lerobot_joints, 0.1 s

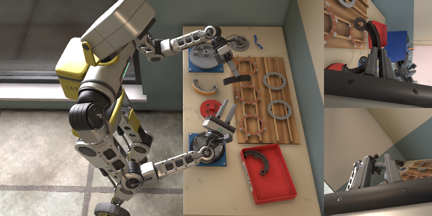R joints 27 14 -34 83 -45 45 -69, 496 49 234, 23 91 34, 89 -6 -45, 27. L joints 10 24 15 108 -106 74 23, 499 247 185, 64 -67 -38, -4 -52 85, 5. Torso joints 455. Base. Camera 483 -820 1435, -16 54 -82, 97 25 -2
{"right_j1.pos": 27.1, "right_j2.pos": 13.6, "right_j3.pos": -33.7, "right_j4.pos": 83.3, "right_j5.pos": -45.3, "right_j6.pos": 44.6, "right_j7.pos": -68.9, "right_grip.pos": 24, "left_j1.pos": 9.9, "left_j2.pos": 23.7, "left_j3.pos": 15.2, "left_j4.pos": 108.1, "left_j5.pos": -106.3, "left_j6.pos": 74.4, "left_j7.pos": 22.6, "left_grip.pos": 5, "t1.pos": 454.5, "forward.pos": 0.0, "left.pos": 0.0, "turn_left.pos": 0.0}

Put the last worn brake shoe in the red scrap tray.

{"right_j1.pos": 31.5, "right_j2.pos": 12.0, "right_j3.pos": -35.3, "right_j4.pos": 76.3, "right_j5.pos": -43.3, "right_j6.pos": 44.3, "right_j7.pos": -61.7, "right_grip.pos": 24, "left_j1.pos": 12.2, "left_j2.pos": 18.8, "left_j3.pos": 14.5, "left_j4.pos": 102.8, "left_j5.pos": -101.8, "left_j6.pos": 70.5, "left_j7.pos": 17.1, "left_grip.pos": 0, "t1.pos": 454.6, "forward.pos": 0.0, "left.pos": 0.0, "turn_left.pos": 0.0}
